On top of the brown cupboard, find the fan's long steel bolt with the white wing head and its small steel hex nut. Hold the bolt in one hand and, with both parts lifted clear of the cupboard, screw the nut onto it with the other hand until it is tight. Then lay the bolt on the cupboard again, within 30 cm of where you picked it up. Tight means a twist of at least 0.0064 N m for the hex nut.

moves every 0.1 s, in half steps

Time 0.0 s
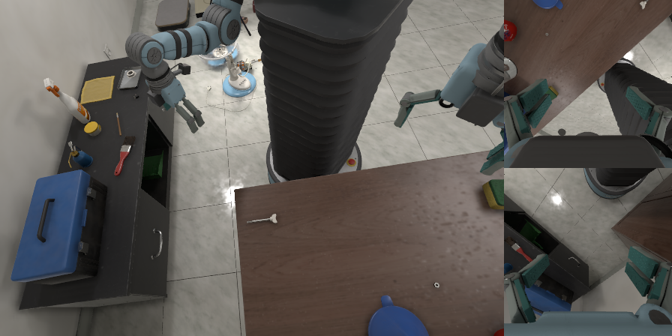C561 R427647373500600500578500437120e463609418 L559595306500600500422500563120e601506335

hold
hold
L503498495499502502500
L505494487497506505500
L508492480495510509500
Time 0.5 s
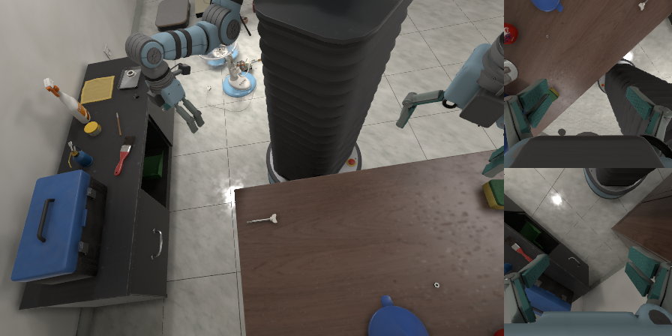C561 R427647373500600500578500437120e463609418 L559595305498600499424499565120e603507336

L512490472493514510500
L516490465492516512500
L516490459488520514500
L518492455486522515500
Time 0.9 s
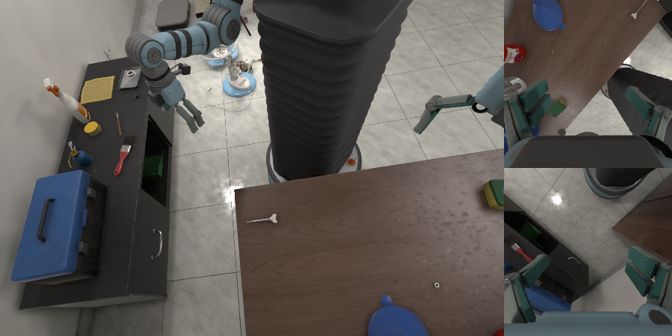C561 R427647373500600500578500437120e463609418 L562592297487599494433496574120e614516336

L522498453486524515500
L521504450483526516500
L517514450482528518500
L511524452481530515500
